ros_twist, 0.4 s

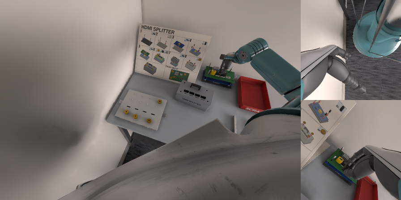R 379 -617 999, 0 0 -100, 71 -71 0, 11, tips 16 33 124, 21 59 125, 4 59 125. L -22 257 644, -71 0 -70, -70 3 71, 96, tips 15 12 123, 21 -106 124, 4 -106 125. Base. Head -26 57. Camera 94 -30 1479, 49 -23 -84, -43 -90 0

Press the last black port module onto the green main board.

right_twist: {linear: {x: -0.027, y: -0.174, z: -0.071}, angular: {x: 0.00, y: 0.00, z: 0.00}}
right_gripper: {position: 0.000}
right_thumb: {thumb_x: 0.000, thumb_y: 0.000, thumb_z: 0.000}
right_index: {index_x: 0.000, index_y: 0.000, index_z: 0.000}
right_middle: {middle_x: 0.000, middle_y: 0.000, middle_z: 0.000}
left_twist: {linear: {x: 0.000, y: 0.000, z: 0.000}, angular: {x: 0.00, y: 0.00, z: 0.00}}
left_gripper: {position: 0.096}
left_thumb: {thumb_x: 0.000, thumb_y: 0.000, thumb_z: 0.000}
left_index: {index_x: 0.000, index_y: 0.000, index_z: 0.000}
left_middle: {middle_x: 0.000, middle_y: 0.000, middle_z: 0.000}
cmd_vel: {linear: {x: 0.000, y: 0.000}, angular: {z: 0.000}}
head: {pan: 0.00, tilt: 0.00}
